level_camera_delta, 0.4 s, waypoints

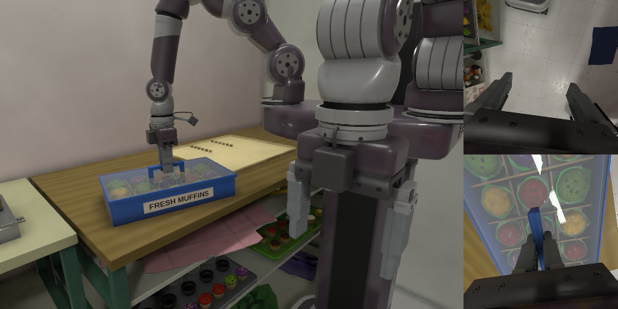R -195 266 781, 1 100 -1, 50 -1 -86, 15. L 118 185 277, 0 100 0, 72 0 -70, 94. Base. Camera 358, 0 28 96, 100 2 0

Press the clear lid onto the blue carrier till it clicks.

R500504500500500500485 L500500500
